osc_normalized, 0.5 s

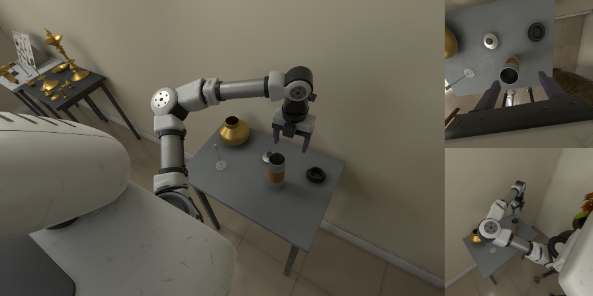R 647 -138 258, -1 0 -100, 0 -100 0, 80. Base. Camera 192 -253 807, 49 43 -76, 50 -85 -16

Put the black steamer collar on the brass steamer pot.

[0.335, -0.377, -0.550, 0.000, 0.000, 0.000, -0.45, 0.000, 0.000, 0.000]
